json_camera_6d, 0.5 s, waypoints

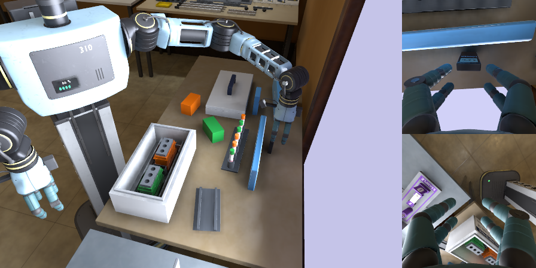R -362 158 642, 0 74 67, -55 -56 62, 41, tips 19 -29 131, 19 29 131, -19 29 131, -19 -29 131. L 282 -2 969, 0 75 66, 35 -62 70, 54, tips 19 35 131, 19 -35 131, -19 -35 131, -19 35 131. Base. Camera 735, 0 -75 -66
{"right": {"position": [-0.362, 0.158, 0.642], "rotation": [-0.836, 0.367, -0.409, -0.549, -0.557, 0.622], "gripper": 0.041, "thumb": [0.019, -0.029, 0.131], "index": [0.019, 0.029, 0.131], "middle": [-0.019, 0.029, 0.131], "ring": [-0.019, -0.029, 0.131]}, "left": {"position": [0.282, -0.002, 0.969], "rotation": [-0.937, -0.230, 0.262, 0.349, -0.622, 0.701], "gripper": 0.054, "thumb": [0.019, 0.035, 0.131], "index": [0.019, -0.035, 0.131], "middle": [-0.019, -0.035, 0.131], "ring": [-0.019, 0.035, 0.131]}, "base": [0.000, 0.000, 0.000]}

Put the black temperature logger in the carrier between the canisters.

{"right": {"position": [-0.362, 0.158, 0.642], "rotation": [-0.835, 0.367, -0.409, -0.550, -0.558, 0.622], "gripper": 0.041, "thumb": [0.019, -0.029, 0.131], "index": [0.019, 0.029, 0.131], "middle": [-0.019, 0.029, 0.131], "ring": [-0.019, -0.029, 0.131]}, "left": {"position": [0.282, 0.007, 0.976], "rotation": [-0.937, -0.229, 0.264, 0.349, -0.621, 0.702], "gripper": 0.054, "thumb": [0.019, 0.035, 0.131], "index": [0.019, -0.035, 0.131], "middle": [-0.019, -0.036, 0.131], "ring": [-0.019, 0.035, 0.131]}, "base": [0.000, 0.000, 0.000]}
